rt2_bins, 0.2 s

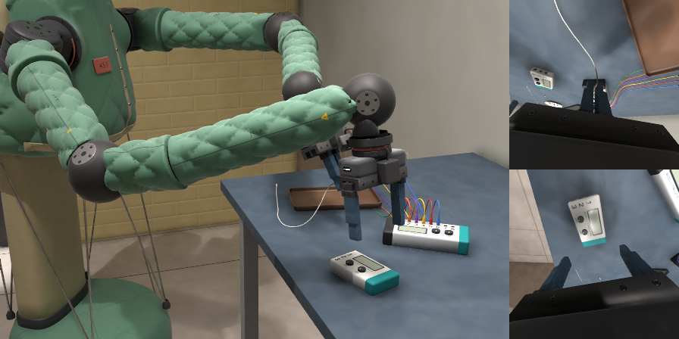R 970 -585 112, 14 -11 -98, 62 78 0, 90. L 876 -351 92, 47 -25 -85, 44 90 -2, 4. Camera 1043 -1531 536, -27 90 -33, 96 29 -1

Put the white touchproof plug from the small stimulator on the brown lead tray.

0 128 128 131 128 128 128 46 116 161 124 134 138 140 255
